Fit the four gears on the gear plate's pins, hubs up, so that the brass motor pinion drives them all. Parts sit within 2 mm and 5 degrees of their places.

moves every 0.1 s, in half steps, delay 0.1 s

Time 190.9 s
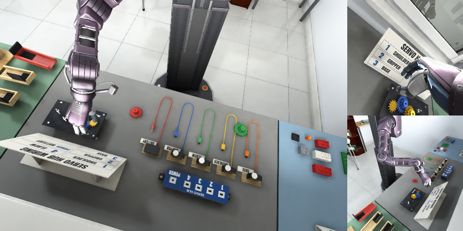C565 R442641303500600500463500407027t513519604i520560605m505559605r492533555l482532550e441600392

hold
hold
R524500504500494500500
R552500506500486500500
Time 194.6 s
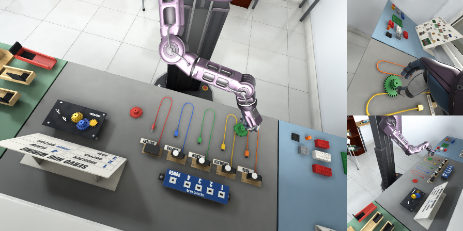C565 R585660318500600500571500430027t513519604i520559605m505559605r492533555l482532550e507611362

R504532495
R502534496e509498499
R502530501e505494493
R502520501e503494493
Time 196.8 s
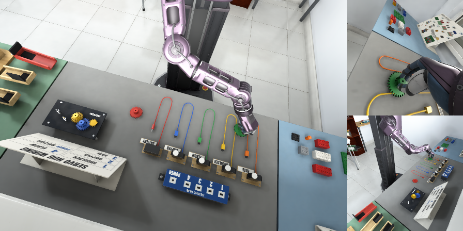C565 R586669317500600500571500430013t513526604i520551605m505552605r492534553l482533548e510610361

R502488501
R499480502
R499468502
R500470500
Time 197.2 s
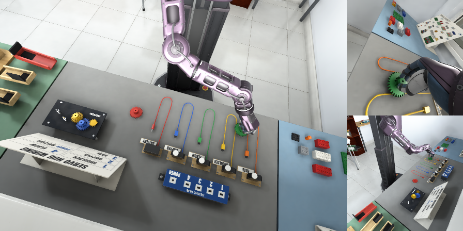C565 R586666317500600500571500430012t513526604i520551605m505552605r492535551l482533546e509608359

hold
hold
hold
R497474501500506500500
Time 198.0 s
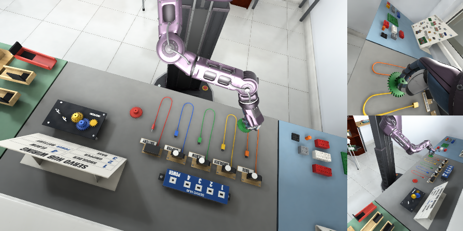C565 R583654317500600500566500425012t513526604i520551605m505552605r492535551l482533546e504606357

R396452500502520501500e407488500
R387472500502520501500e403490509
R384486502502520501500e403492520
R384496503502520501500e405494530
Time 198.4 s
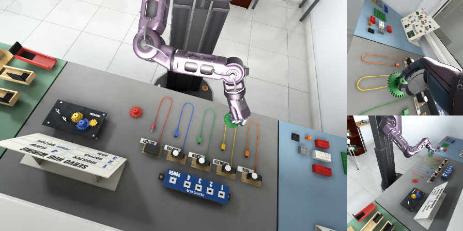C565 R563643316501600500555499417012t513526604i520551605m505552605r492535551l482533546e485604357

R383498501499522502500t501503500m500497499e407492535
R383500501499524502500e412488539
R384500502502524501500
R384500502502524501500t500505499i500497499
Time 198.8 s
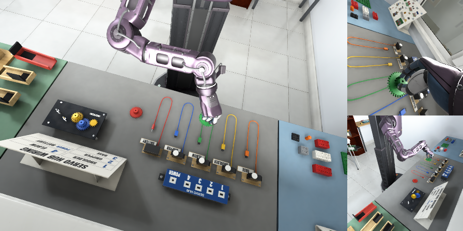C565 R539642317501600499542499409012t513526605i520551605m506551605r492535551l482533546e466602364

R384502502500524500500
R384500502499524502500
R386500502501524503500
R387500500502524501500e439460548
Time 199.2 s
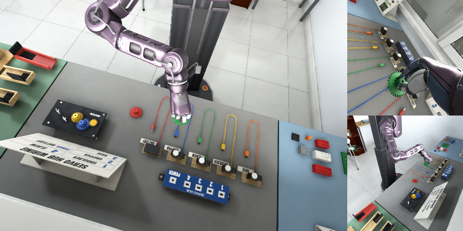C565 R514643317501600500525500403012t513526605i520550605m506551605r492535551l482533546e450598375

R385500500500526500500e441456549
R384500502499526502500
R384500502499524502500
R384500502500524500500
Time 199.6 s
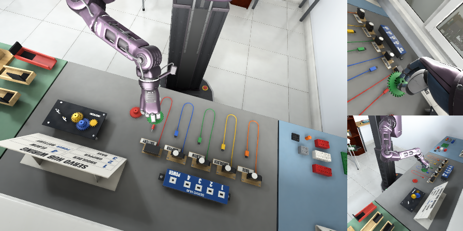C565 R490643317500600500508500400012t513526605i520550605m506551605r492535551l482533546e438590385

R385498500500524500500
R385500500500524500500
R383498499499524502500
R386500502501524503500
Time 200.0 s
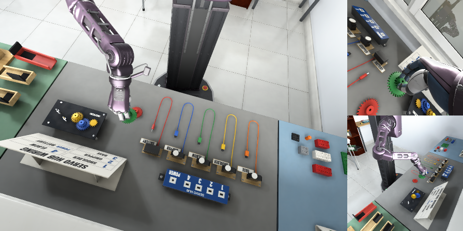C565 R466643317501600500491500400012t513526605i520550605m506551605r492535551l482533546e431581394

R384498502499522502500
R386500502500520500500
R384500502500520500500
R387502500499520502500
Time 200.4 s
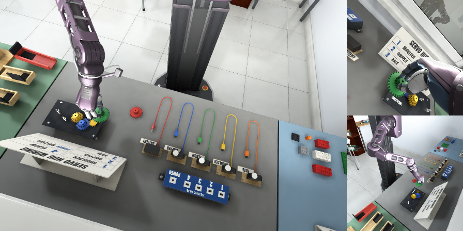C565 R442643317500600500475500403012t513526605i520550605m506551605r492535551l482533546e427575399

R385504500499518502500
R392510500500516500500
R400518500500516500500
R435528501499512502500e508514482
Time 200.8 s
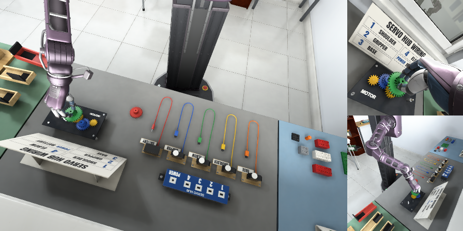C565 R418644317501600500463500407012t513526605i520550605m506551605r492535551l482533546e426573400

R467532501499508502500
R491522501
hold
hold
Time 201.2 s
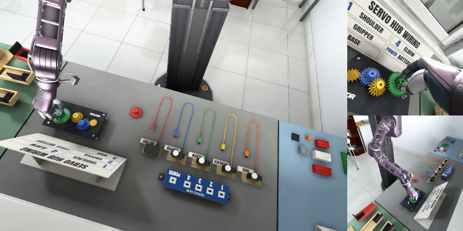C565 R408650317501600500457500410012t513526605i520550605m506551605r492535551l482533546e428576397

hold
hold
R503500499
R503502499
R502504501
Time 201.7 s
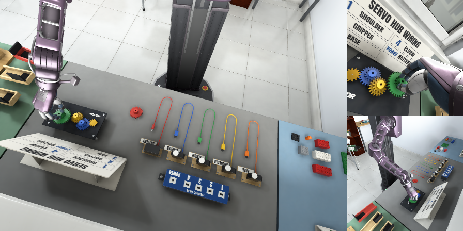C565 R408650317500600500457500410012t513526605i520550605m506551605r492535551l482533546e428576397

R504506502
R504506502
R502506501
R502508501
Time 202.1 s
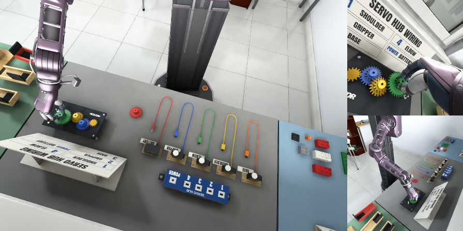C565 R408652317500600500457500410012t513526605i520550605m506551605r492535551l482533546e428577397

R502510501
R502510501
R502510501
R504508502
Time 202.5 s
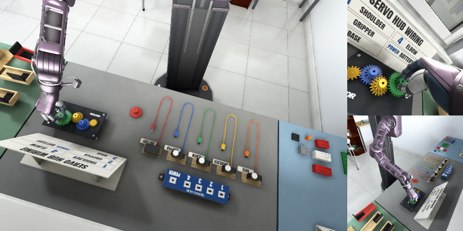C565 R408654317500600500457500410012t513526605i520550605m506551605r492535551l482533546e429578396

R504504502
R502502501
Rt501505499i499498500m500497499
hold
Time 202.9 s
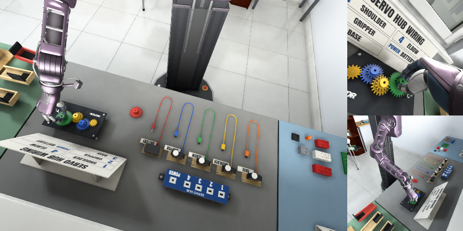C565 R408655317500600500457500410012t513526605i520550605m506551605r492535551l482533546e429579396

hold
R502500501t501503499i500499499m500499499
Rt500501500i501500500m499500500
Rt500498500i500502500m500502500
Rt500496500i500505500m500504500
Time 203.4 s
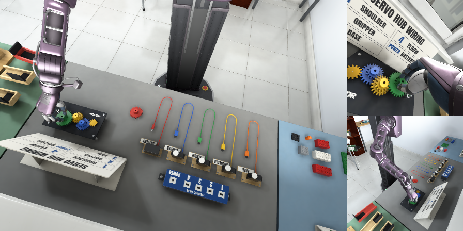C565 R408655317500600500457500410012t513526605i520550605m506552605r492535551l482533546e429579396

Rt500493500i500509500m500508500r500500501l500500501
Ri500509500m500506500r500500502
hold
Rt499499500i500502500r500500502l500500501
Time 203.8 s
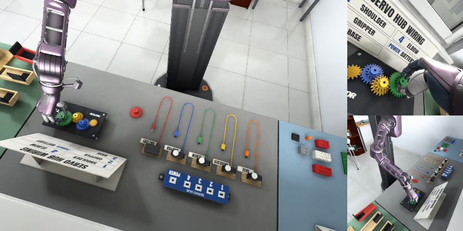C565 R408655317500600500457500410025t513520605i520558605m505558605r492535552l482533547e429579396

R504496502i500499500r500500502l500500501
R506480502l500500501
R509460504500498500500r500499502l501500502
R539454510500488500500
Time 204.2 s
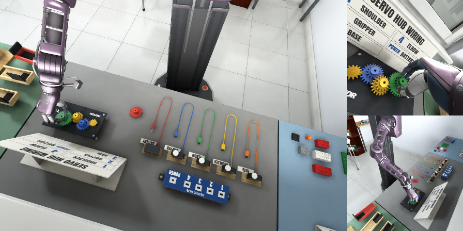C565 R408654317500600500457500410028t512519605i520559605m505559605r492535554l482533548e429578396

R575462518500478500500
R598476524500472500500
R608486528500468500500
R611492529501464498500
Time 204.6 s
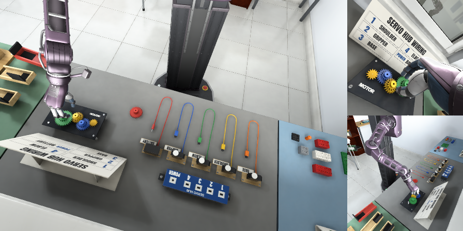C565 R421646320500600500469500405027t512519605i520559605m505559605r492534556l482533550e426571402

R613496530501462498500
R611502529501460498500
R612506527501460498500
R612512527501460498500
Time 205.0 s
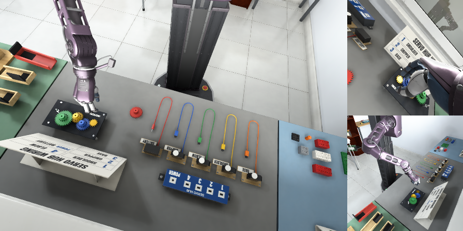C565 R443645325500600500495500400027t512519605i520559605m505559605r492534556l482533550e425569405

R610518528500462500500
R600534526500464500500
R586550523500468500500
R559558514501476498500
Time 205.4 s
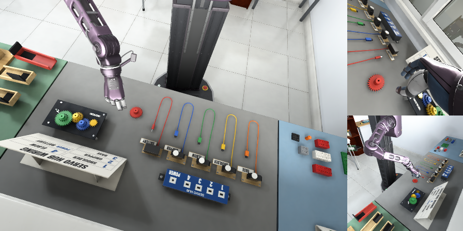C565 R465649331500600500522500402027t512519605i520559605m505559605r492534556l482533550e426574403

R530556506501484498500
R512538503500490500500
hold
hold
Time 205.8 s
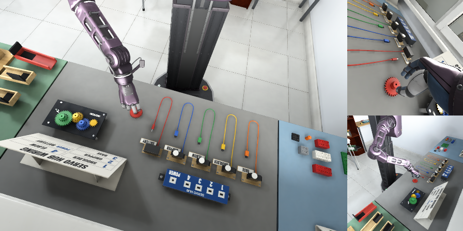C565 R473660333501600500534500406027t512519605i520559605m505559605r492534556l482533550e429583401

hold
hold
R497518497
R496536494e509518489
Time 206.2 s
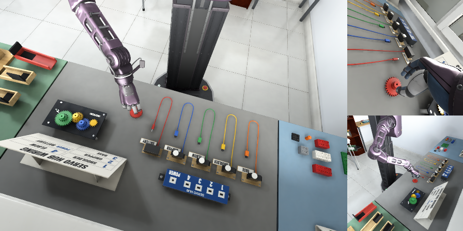C565 R473661333500600500535500406027t512519605i520559605m505559605r492534556l482533550e429583401

R497542497e511522489
R501534498e509518493
R502522501
hold
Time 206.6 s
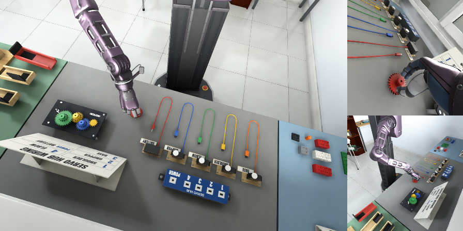C565 R472668332500600500535500406027t512519605i520559605m505559605r492534556l482533550e431586399

hold
hold
Rt500511499i500489500m500489500
Rt501506499i500499500m500499500r500500499
Rt500505500i500497500m500497500r499500500
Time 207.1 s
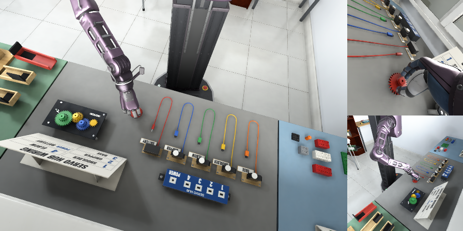C565 R472669332500600500535500406024t512521605i520557605m505557605r492534556l482533550e432587399

Rt500503500i500495500m500495500
Ri500495500m500495500
Rt500504500i500494500m500495500
Rt501504499i499499499m500499499r501500499
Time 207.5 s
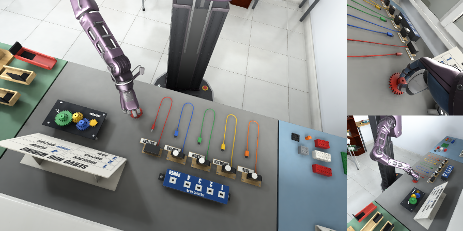C565 R472669332500600500535500406013t512526605i520552606m506552606r491534556l482533550e432587399

Rt501505498r501500498l500500498
R502498501
R502496501i500498499r500500497l500500498
R502492501t500503499l500500498
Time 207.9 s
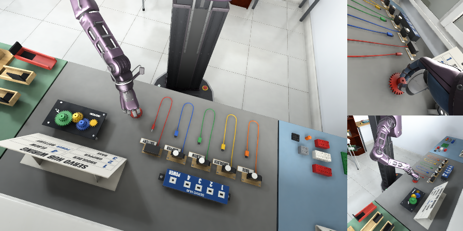C565 R472669332500600500535500406012t513527604i520552605m506552605r492534554l482533548e432587399

R502486501
R502478501
R502470501m500498499r500501499
R503472499
